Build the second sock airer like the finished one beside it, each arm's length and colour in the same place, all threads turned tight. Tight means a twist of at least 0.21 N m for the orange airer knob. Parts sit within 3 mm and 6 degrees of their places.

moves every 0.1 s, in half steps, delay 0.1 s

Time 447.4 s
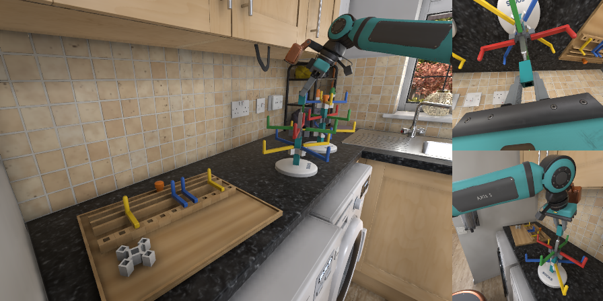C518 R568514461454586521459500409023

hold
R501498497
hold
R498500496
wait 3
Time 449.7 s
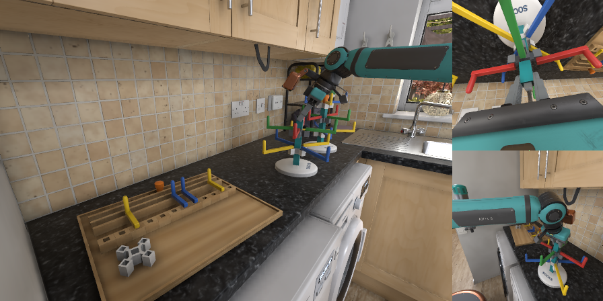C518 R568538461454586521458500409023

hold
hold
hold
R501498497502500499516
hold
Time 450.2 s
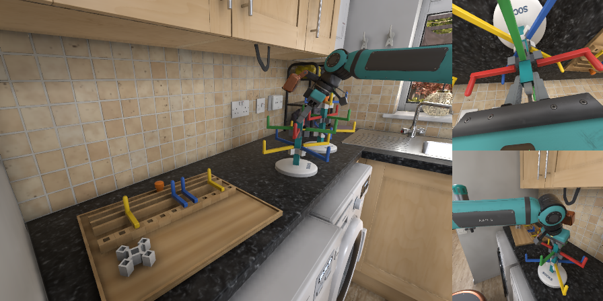C518 R568539461454586521458500409023

hold
R502498499
R505492498
R511482495
R520466486
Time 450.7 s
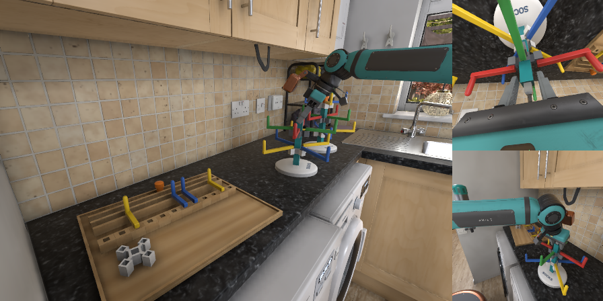C518 R568539461454586522458501409039

R531450472500502500500
R540444449499504498500
R541448417498506496500
R525462389497506495503
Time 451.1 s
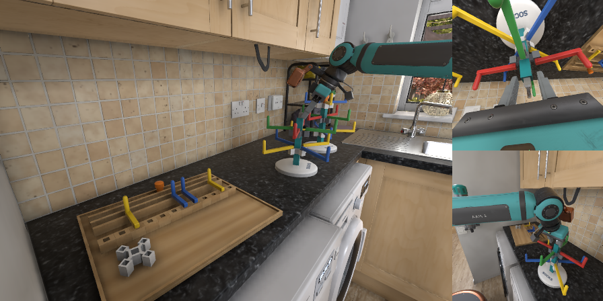C518 R572534458455586522458501409039

R500478369497506495500
R464492362496502495509
R429500361
R399506367497496499507
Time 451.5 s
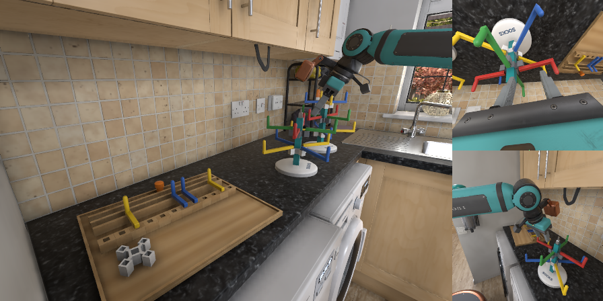C518 R573529440458588522455501411050

R380512373501492502500
R370518379501490502508
R365524383502490504500
R364530385499490503508
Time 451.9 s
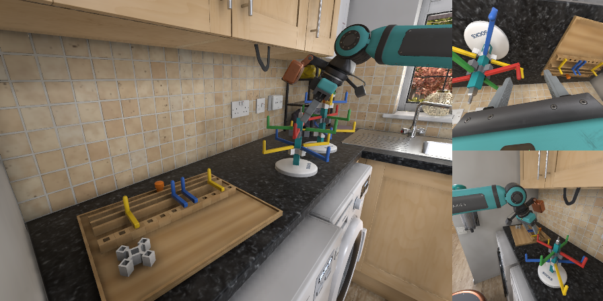C518 R556531420457588521457501410065

R363536387499490503500
R363538388499490503508
R362542392499490503500
R362542393499490503508
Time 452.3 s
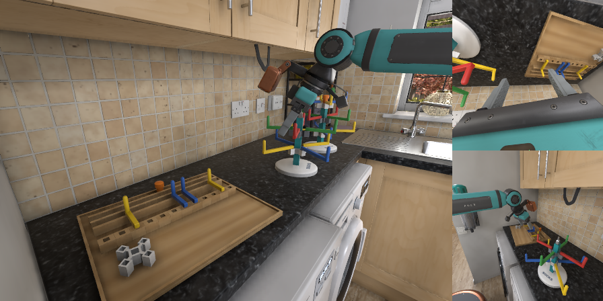C518 R535536403456588519462501408081

R361544394499490503500
R358544394499492503507
R358546395499492503500
R358546396499492503500
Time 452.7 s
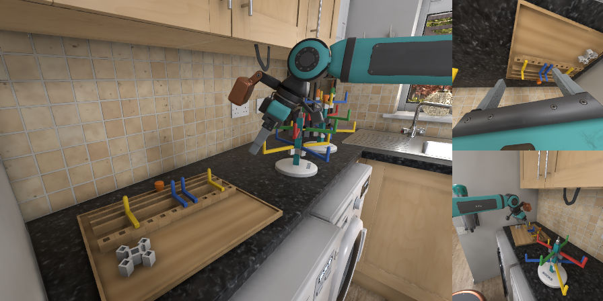C518 R514543387455588517466501406096

R360546397499490503500
R360546398499490503500
R362548398501492502500
R361548397501492502500
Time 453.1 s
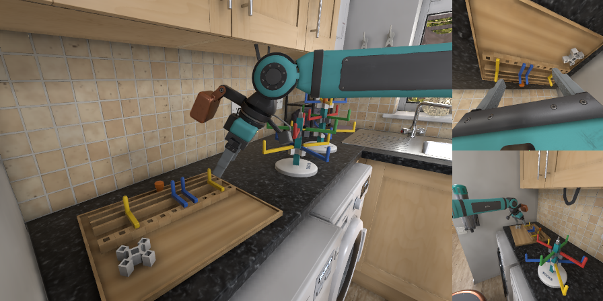C518 R492550371454587515470500404096

R363550397501492502500
R362550398499492502500
R364552401499492502500
R374556407499492502500
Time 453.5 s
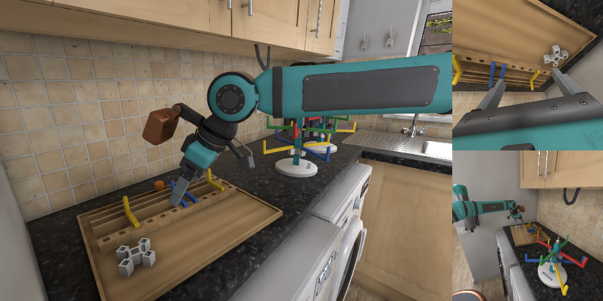C518 R470558355453587513474501403096

R390560417
R414564435
R444566456500496502500
R469560474
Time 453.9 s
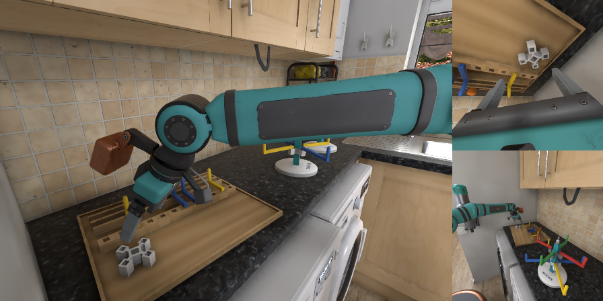C518 R452568342452587511477500403096

R487548489
R497530495
hold
hold
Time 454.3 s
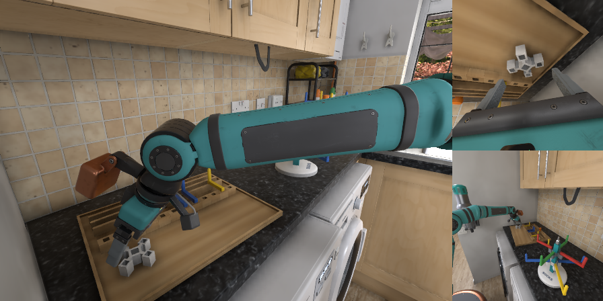C518 R448577339451587511479500402096

hold
R502498500
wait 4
R504494501
hold
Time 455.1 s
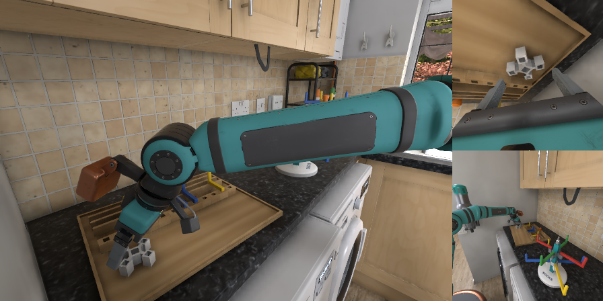C518 R447578339451587511479500402096

hold
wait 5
R502506500498502500500
R502516500
R502528500
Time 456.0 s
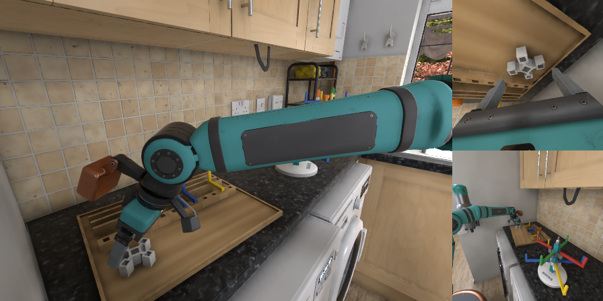C518 R448578339451587511479500402096

R502536500
R504536499
R504532499
R504520499
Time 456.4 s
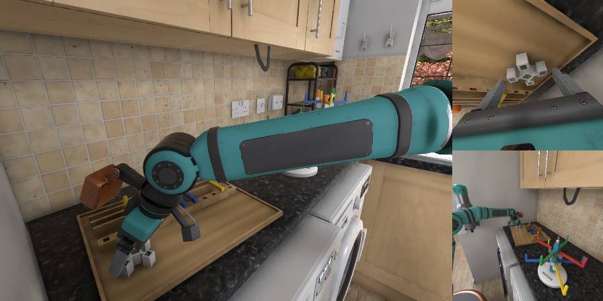C518 R448583339451587511478499402096

hold
hold
R502498500500500500460
R502496498500500500460
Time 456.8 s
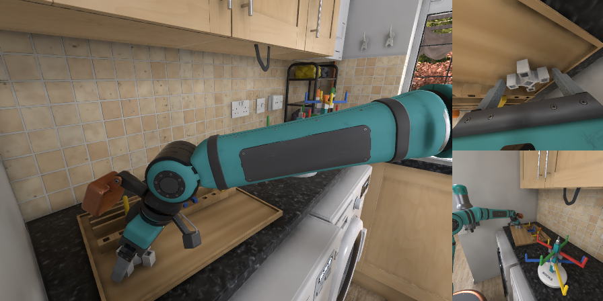C518 R448586339451587511478499402096

R502496498500500500460
R502496498500500502490
R502496500500500502490
R502496500500500500490
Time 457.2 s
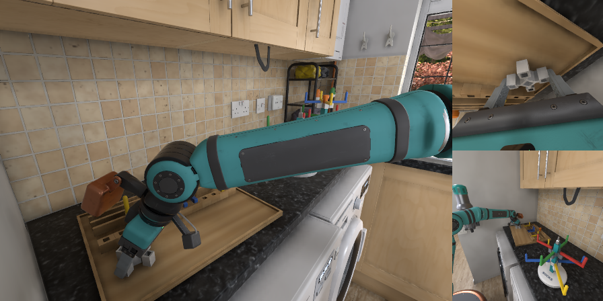C518 R448586339451587511478499402077

R502496500500500500500
hold
R504496499
hold
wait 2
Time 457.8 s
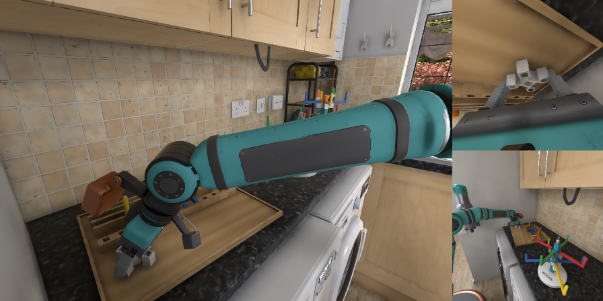C518 R448586339451587511478499402077

hold
R502486500
R504472501
R513448511
R528430524500496500500
R552420550500494500500
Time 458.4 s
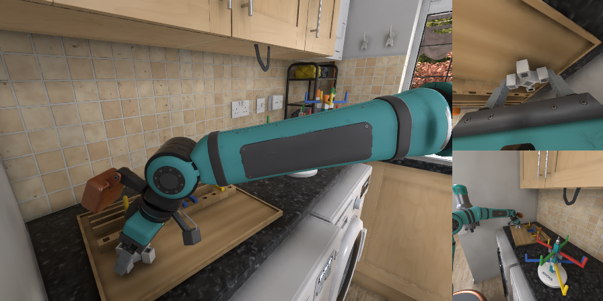C518 R448583339451587511478499402077

R576418573500490500500
R596422594500488500500
R607424605500486500500
R612428610500484500500
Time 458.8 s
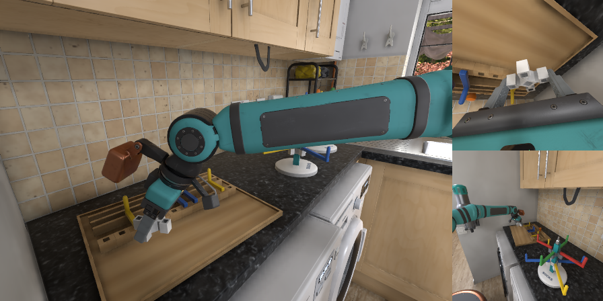C518 R457571349451587508482499402077

R613430611500484500500
R615432611502484500500
R616432611502484500500
R615432612502486500500
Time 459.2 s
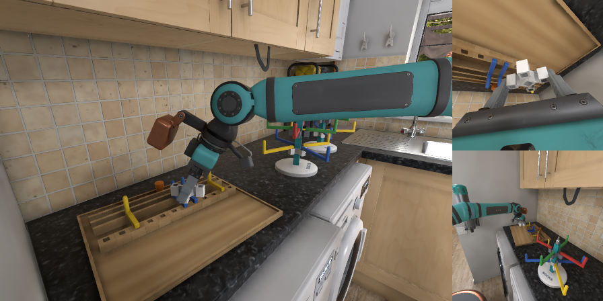C518 R474560366450587504491499400077

R617432614500486500500
R616434614500486500500
R616434614500484500500
R616436612500484500500
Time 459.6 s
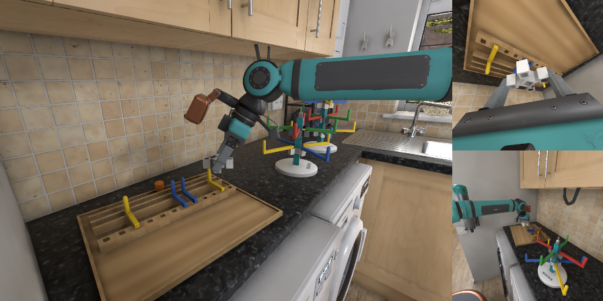C518 R492550384450586500499499400077

R617436613500484500500
R616436614500484500500
R616434614502484498500
R616436615502484498500
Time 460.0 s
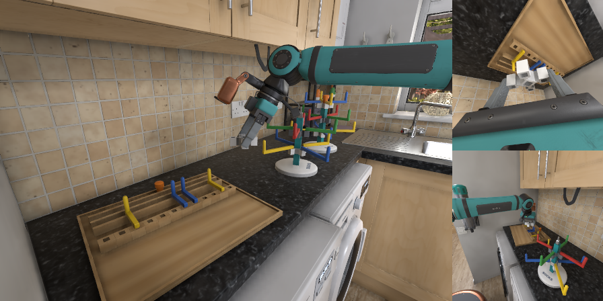C518 R509541401450586495508499400077

R617436614502484498500
R617438615500486500500
R617438614500486500500
R617438614500486500500
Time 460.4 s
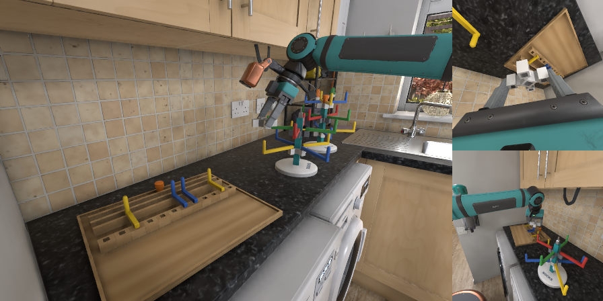C518 R527531419450586491516500401077

R617440615500484498500
R617440616500484498500
R616444614500484498500
R609446608500486498500
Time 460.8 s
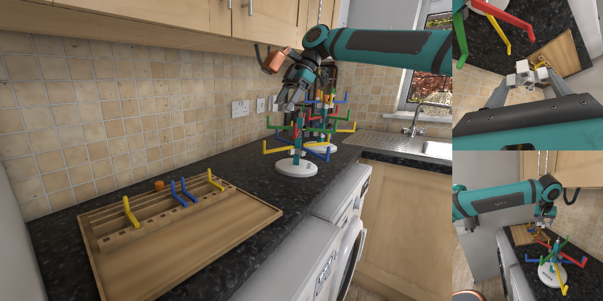C518 R545522437451586487524500403077

R602456598500486500500
R587470586500488500500
R572488571500490500500
R551512551
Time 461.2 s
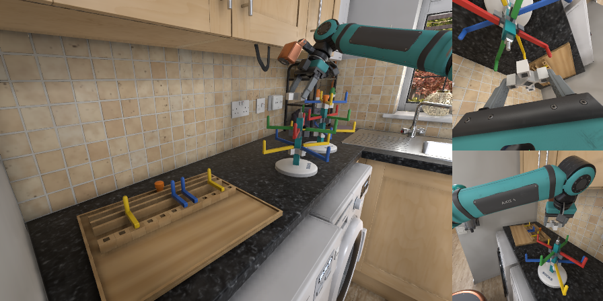C518 R561515453452586484532500405077

R532532528501496498500
R517538512
R507534505
hold
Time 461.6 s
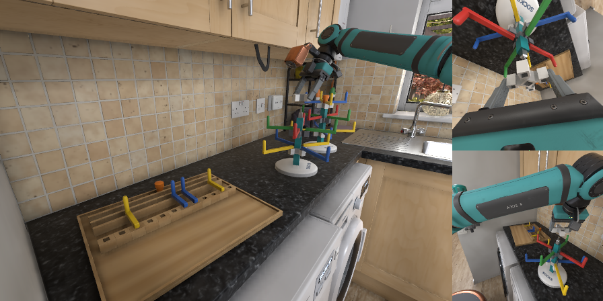C518 R568518460453586482535500406077

R503510499
R501502498
hold
hold
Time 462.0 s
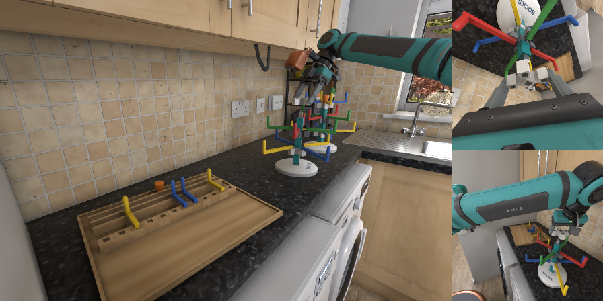C518 R568521460453587482535500406077

hold
hold
R500498496
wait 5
R501498498
hold
hold
R501506498
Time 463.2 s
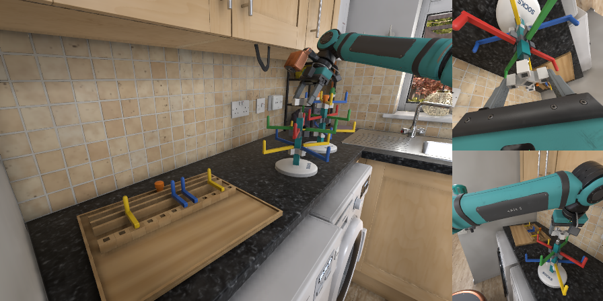C518 R568521460453587482535500406077

R499516497
R499530497
R499542497
R501548498
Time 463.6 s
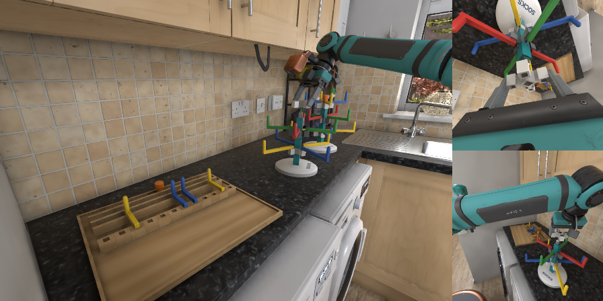C518 R567524460453587482535500406077

R501548498
R501540498
R501530496
R501518498
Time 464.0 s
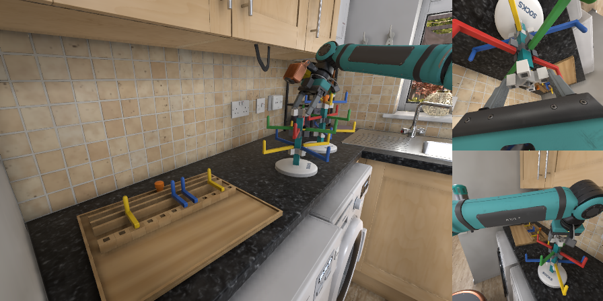C518 R567532460453587482535499406077

hold
hold
hold
hold
R501498498500500500519
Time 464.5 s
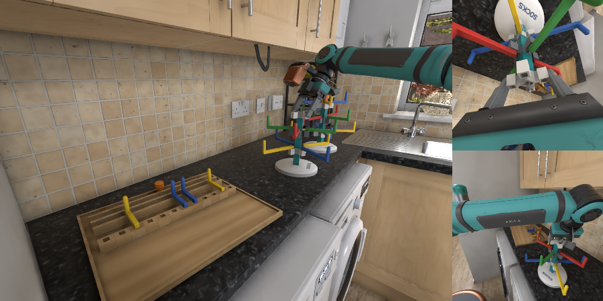C518 R567533460453587482535500406077

hold
hold
hold
R504490500
R510480502
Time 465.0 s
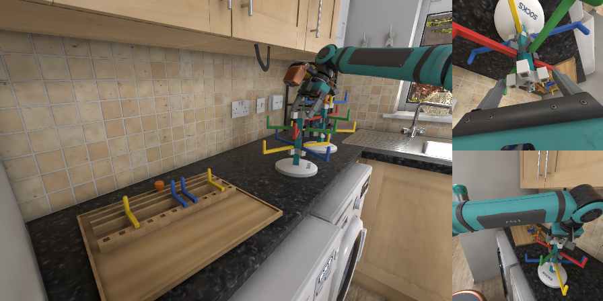C518 R567533460453587482535499406096

R516464502
R518448502500502500500
R506440496501508498500
R479442482502518494500
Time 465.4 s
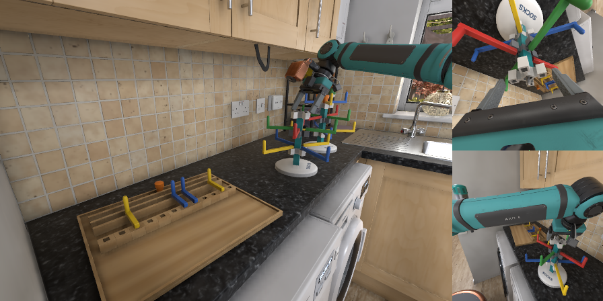C518 R569528461453587482534499406096

R445458459503528492491
R409482436504536489500
R385506417504542487480
R372530406503544486500
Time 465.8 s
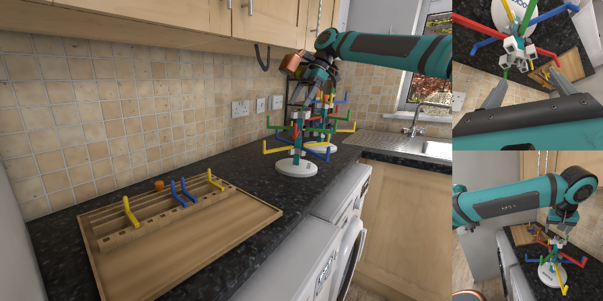C518 R561523455455589490520499402076

R369544400502546486486
R368554399500546486500
R369558399501546486487
R369560400500544486500
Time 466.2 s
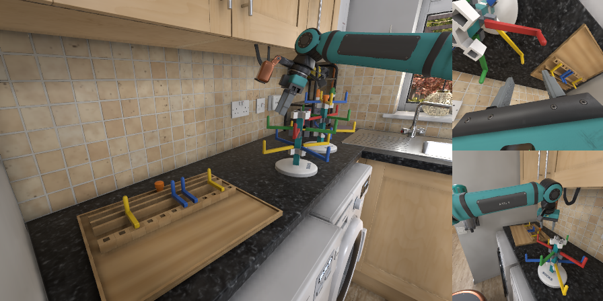C518 R541530440462593501496499400048

R370560400499544486486
R369560399496544486500
R370562399495544487491
R372564397495544487500
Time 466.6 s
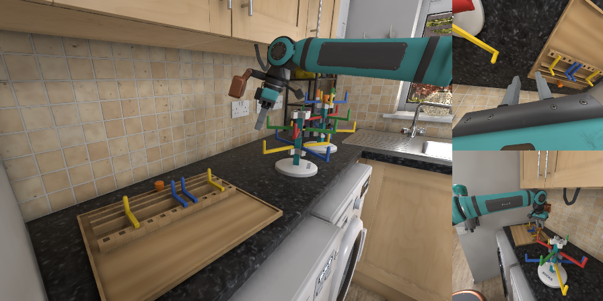C518 R520539425471595508472500404022

R372564399494544487500
R372566398493544488500
R373566398492544488500
R374570398492542489500
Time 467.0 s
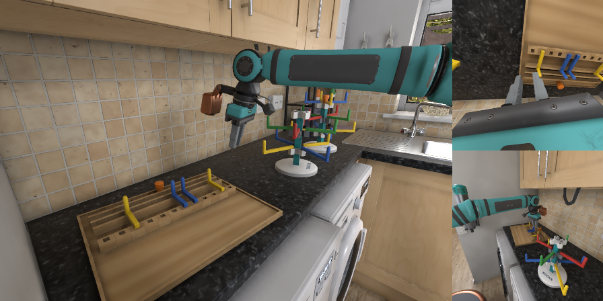C518 R500550410481598511450500413022

R379572401491542489500
R384576405490540490500
R399578417491536489500
R419584433493528493500
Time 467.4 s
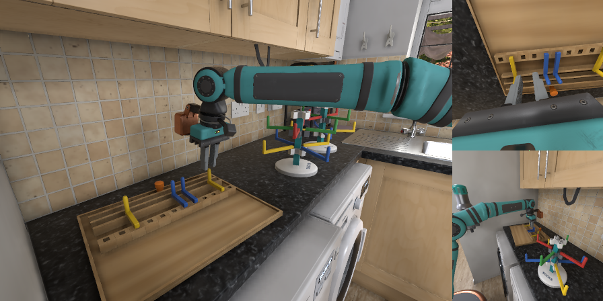C518 R480562394489599510432500427022

R445586453494520494500
R471582473
R489570488
R498554496
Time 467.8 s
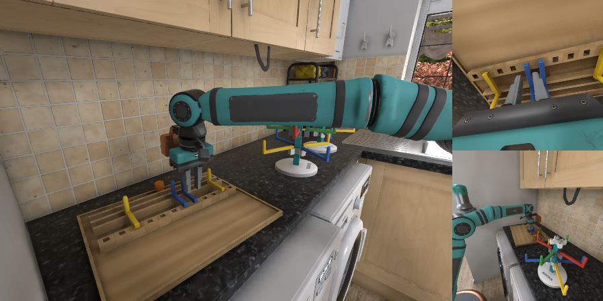C518 R471575387494599508424500435022

R501534498
R501518498
hold
hold
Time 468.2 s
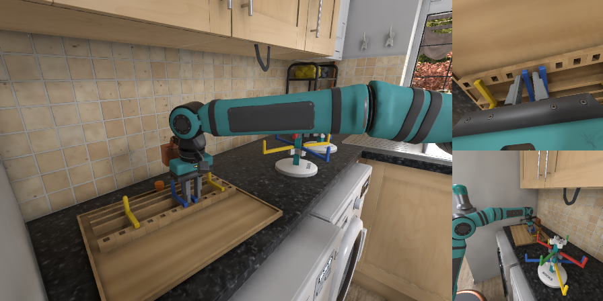C518 R471581387494600508424500435022

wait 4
R504496501
hold
hold
R506496500
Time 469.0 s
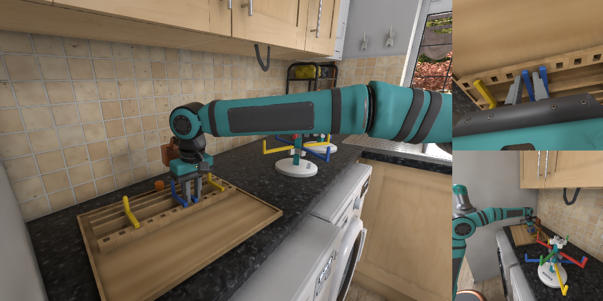C518 R471581387494600508424500435022

hold
hold
R503496500
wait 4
R503496500500500500478
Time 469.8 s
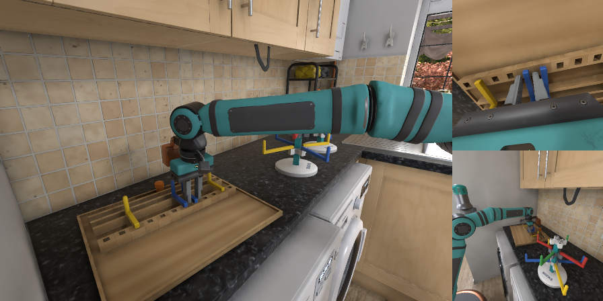C518 R471581387494600508424500435022

hold
hold
hold
R501490498
R501480498
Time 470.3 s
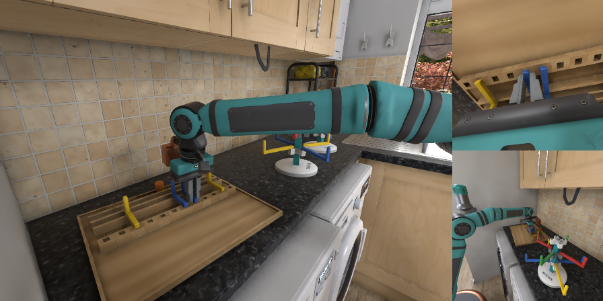C518 R471581387494600508424500435011

R504458498
R506434500
R515414507502496501500
R533404520502488501500
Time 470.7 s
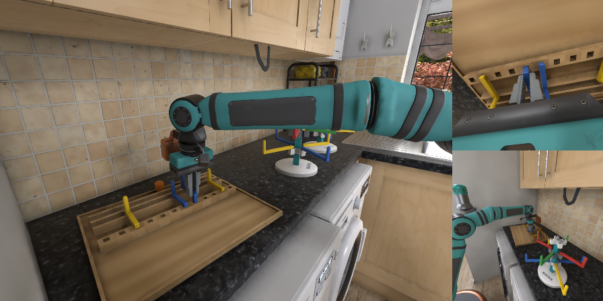C518 R472575387494600508424500435011

R560400538503478503500
R586400557502466504500
R607402571503460506500
R618408578504454504500
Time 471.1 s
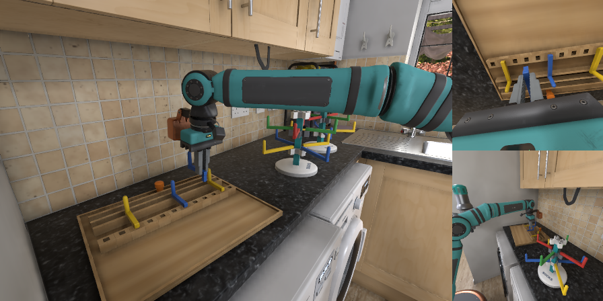C518 R480560393491599508433500426011

R624412580504452505500
R629416583504452505500
R630420584503452505500
R629420585503450505500
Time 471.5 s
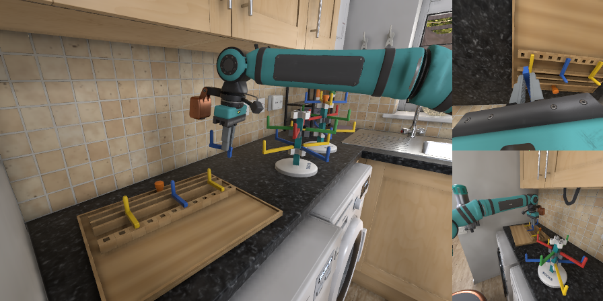C518 R499547406487599506453499411011

R629422586503450505500
R628422586502450506500
R629424586502450506500
R629424585501450506500
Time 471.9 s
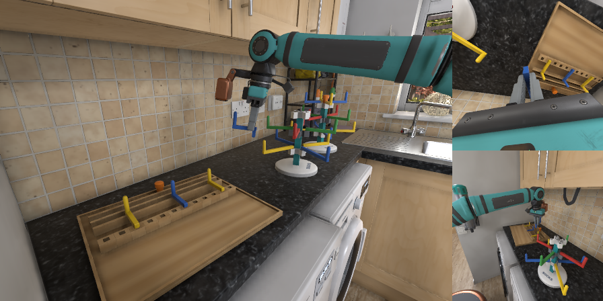C518 R518535420482598503479499402011

R630426586501450506500
R632428586501450506500
R630430586502450504500
R624432589502452500500
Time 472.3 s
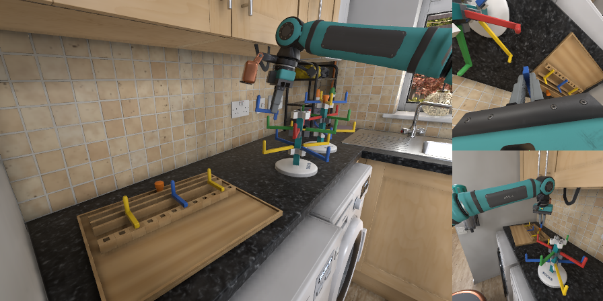C518 R538524433478598498506499400011

R610438592503458494500
R590444593502466486500
R569462589504474482500
R548482577505482481500
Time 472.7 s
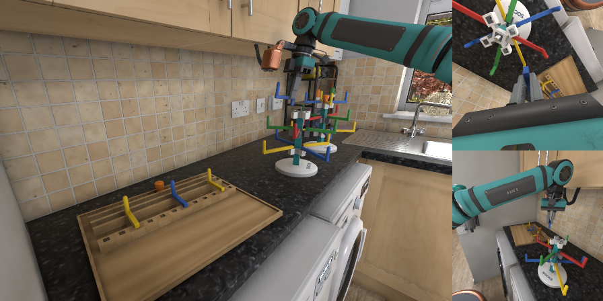C518 R554515447482598495528500404011

R530508557505488483500
R518532534
R509542516
R504540506
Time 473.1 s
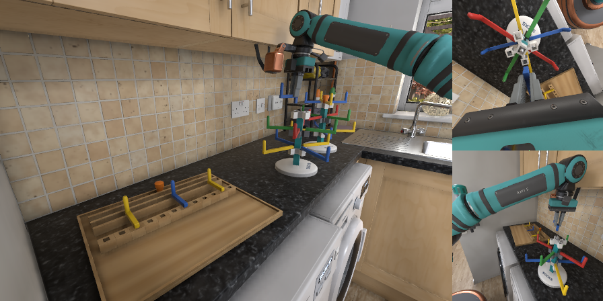C518 R559516456490599496534500406011

R502528501
R502516501
hold
hold
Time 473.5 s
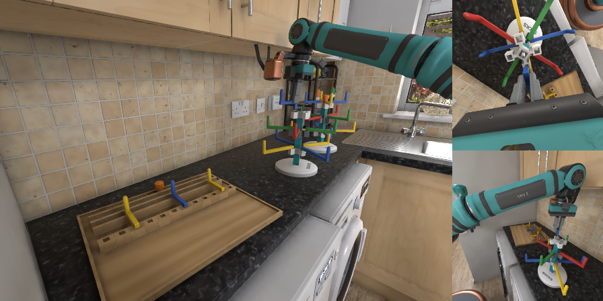C518 R559521457491599496534500406011

hold
hold
R501498496500498500500
hold
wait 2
